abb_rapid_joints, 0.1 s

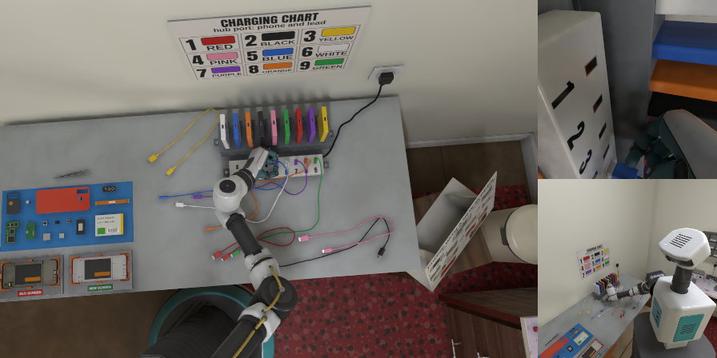R joints -11 44 71 -19 -68 41, 241 -700 871, -56 -57 -60, 71 -70 0, 4, tips 17 33 107, 18 59 109, 7 45 63, -10 43 56, -22 41 51. Torso joints 430. Base. Camera 82 -497 2091, 12 -12 -99, -74 -67 -1
MoveAbsJ [-10.9,44.2,71.2,-18.8,-67.8,40.8], vmax, fine, tool0;
g_MoveTo 3.9;
Set_thumb [16.6,33.0,106.8];
Set_index [18.0,59.3,108.8];
Set_middle [6.5,44.6,63.2];
Set_ring [-9.8,43.2,56.1];
Set_little [-21.9,41.4,51.3];
Set_torso [430.5];
Set_base [0.0,0.0,0.0];

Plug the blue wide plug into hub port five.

MoveAbsJ [-11.9,43.8,70.9,-20.0,-65.4,41.2], vmax, fine, tool0;
g_MoveTo 0.0;
Set_thumb [20.3,56.2,92.0];
Set_index [23.5,36.8,92.7];
Set_ring [-9.9,43.4,55.8];
Set_little [-20.8,41.6,52.2];
Set_base [0.1,0.0,0.0];
